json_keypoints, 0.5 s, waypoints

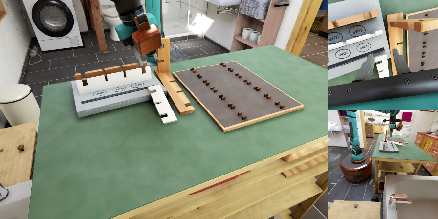R 646 26 977, -12 24 -96, -44 86 27, 41. Base. Camera 1261 112 1253, -79 -4 -62, -5 100 0
{"arm": {"points": [659.7, -2.7, 1092.7, 659.0, -0.2, 968.9, 632.4, 52.3, 985.1]}, "base": [0.0, 0.0, 0.000]}

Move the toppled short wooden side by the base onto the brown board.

{"arm": {"points": [659.3, 29.3, 1176.7, 669.9, 27.3, 1054.4, 650.7, 74.5, 1062.9]}}
